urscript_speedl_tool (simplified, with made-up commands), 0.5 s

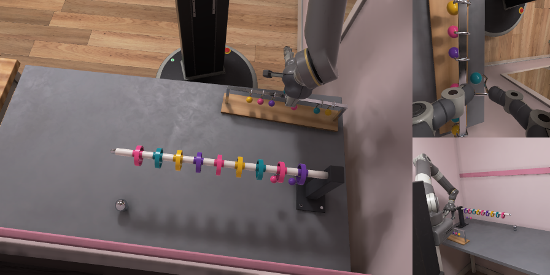R 260 819 510, 7 92 39, 17 -40 90, 18, tips 0 -22 176, 30 107 170, 0 19 178, -30 107 170. Base. Camera 1784, 0 92 38, 100 0 0

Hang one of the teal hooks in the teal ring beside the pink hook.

speedl(in_tool([0.010, -0.001, -0.129, 0.07, 0.18, -0.28]), a=5)
rq_move(250)
set_thumb([0.000, 0.000, 0.000])
set_index([0.000, -0.012, 0.006])
set_middle([0.000, 0.000, 0.000])
set_ring([0.000, -0.016, 0.007])
set_base([0.000, 0.000, 0.000])
